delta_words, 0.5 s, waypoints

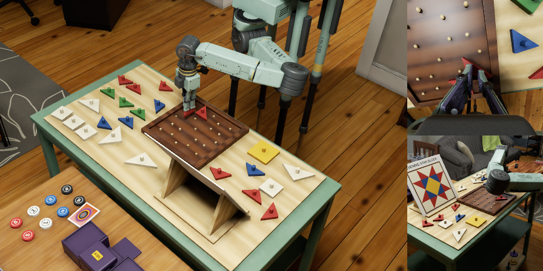R -25 1142 1366, 0 100 0, -58 0 82, 10. Base. Camera 2038, 2 69 72, 100 -3 0

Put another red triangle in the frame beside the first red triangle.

R right 1 down 7 ccw 1 close 3 B500500500
